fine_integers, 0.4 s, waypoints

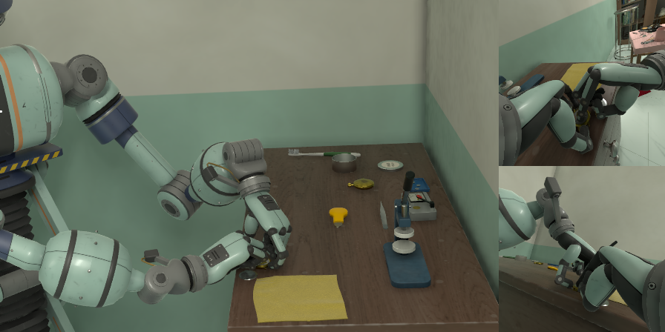R 568 272 15, -9 82 -57, 41 55 72, 0, tips 21 45 80, 17 48 124, 6 44 75, -10 40 66. L 574 277 -1, -1 -24 -97, -100 -1 1, 27, tips 16 -18 107, 16 -76 108, 6 -45 63, -11 -43 56. Camera 1538 -554 680, -71 61 -35, 66 75 -6
56782,27170,1470,-4884,-25214,-12818,0,2141,4458,8014,1713,4829,12443,625,4351,7454,-989,4024,6616,57368,27669,-100,20975,-20806,2483,2716,1600,-1850,10693,1609,-7583,10794,623,-4548,6280,-1073,-4331,5581

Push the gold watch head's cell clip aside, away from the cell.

56772,27148,724,-4885,-25215,-12809,0,2136,4454,8008,1713,4538,12338,647,4349,7461,-987,4025,6606,57393,27686,-107,20974,-20804,2474,1194,1613,-2658,10490,1716,-6695,10546,625,-4550,6271,-1076,-4338,5583
